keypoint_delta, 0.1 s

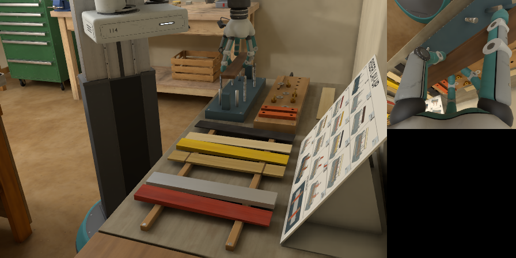R 141 375 1285, 0 100 -1, 95 -1 -33, 44, tips 0 -32 146, 100 -33 140, 18 24 146, -17 24 146, -91 -32 144. Camera 491, -2 44 90, 100 5 0

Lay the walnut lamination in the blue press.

R503516508514500498485500506t500518492i500501501m498487495r497484495l502503501
